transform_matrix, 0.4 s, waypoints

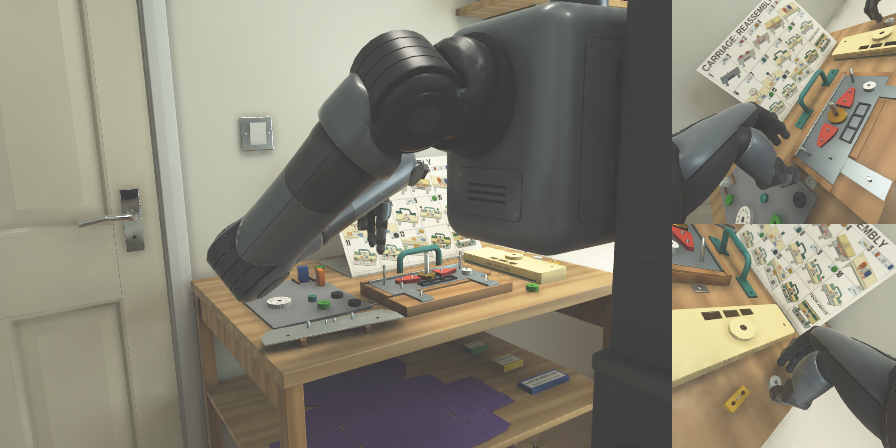R 530 -506 40, -1 0 -100, 89 46 -1, 32, tips 17 23 124, 26 71 125, 6 71 125, -13 40 67. L 509 -14 124, 1 -1 -100, -89 45 -1, 45, tips 16 -16 124, 26 -77 125, 6 -78 125, -13 -40 66. Base. Camera -366 546 356, 87 -46 -18, -47 -88 -4
right matrix: -0.458 0.889 -0.009 0.530 0.889 0.458 0.001 -0.506 0.005 -0.008 -1.000 0.040; gripper: 0.032; thumb: 0.017 0.023 0.124; index: 0.026 0.071 0.125; middle: 0.006 0.071 0.125; ring: -0.013 0.040 0.067
left matrix: -0.454 -0.891 0.012 0.509 -0.891 0.454 -0.005 -0.014 -0.001 -0.013 -1.000 0.124; gripper: 0.045; thumb: 0.016 -0.016 0.124; index: 0.026 -0.077 0.125; middle: 0.006 -0.078 0.125; ring: -0.013 -0.040 0.066
base: 0.000 0.000 0.000

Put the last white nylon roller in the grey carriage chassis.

right matrix: -0.454 0.891 -0.006 0.532 0.891 0.454 -0.004 -0.508 -0.001 -0.007 -1.000 0.034; gripper: 0.031; index: 0.025 0.071 0.125
left matrix: -0.506 -0.863 0.004 0.502 -0.863 0.506 -0.003 0.140 0.000 -0.005 -1.000 0.124; thumb: 0.017 -0.016 0.124; index: 0.026 -0.077 0.124; middle: 0.006 -0.077 0.125
